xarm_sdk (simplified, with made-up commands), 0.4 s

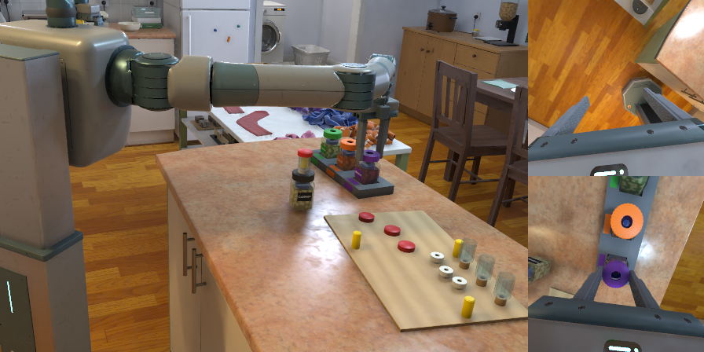R 613 -608 108, -1 0 -100, 76 -64 -1, 60. L 458 311 306, 0 0 -100, 0 -100 0, 128. Base. Camera -928 -935 668, 85 36 -39, 41 -91 5
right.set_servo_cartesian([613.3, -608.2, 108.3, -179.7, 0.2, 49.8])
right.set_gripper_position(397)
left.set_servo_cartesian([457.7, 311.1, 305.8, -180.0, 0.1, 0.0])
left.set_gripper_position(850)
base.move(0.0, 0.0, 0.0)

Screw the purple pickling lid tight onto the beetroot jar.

right.set_servo_cartesian([613.2, -608.2, 107.6, -179.9, 0.1, -6.5])
right.set_gripper_position(330)
left.set_servo_cartesian([458.0, 311.1, 305.6, -180.0, 0.0, 0.0])
